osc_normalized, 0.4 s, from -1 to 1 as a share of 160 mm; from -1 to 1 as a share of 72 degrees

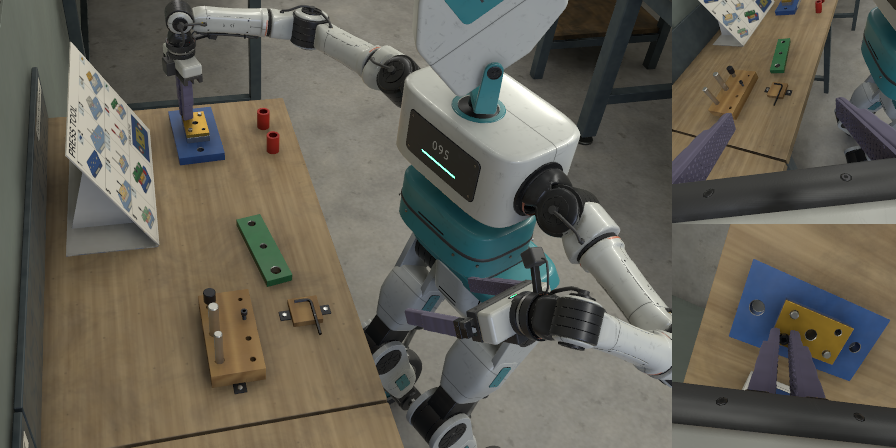R 360 -677 62, 0 0 -100, 6 100 0, 12. L 361 278 280, 9 -82 -57, -100 -5 -8, 128. Base. Camera 1033 856 1220, -45 -59 -68, -83 56 6

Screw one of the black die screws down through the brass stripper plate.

[0.000, -0.002, -0.001, 0.000, 0.000, 0.001, 0.58, 0.000, 0.000, 0.000, 0.000, 0.000, 0.000, -1.00, 0.000, 0.000, 0.000]
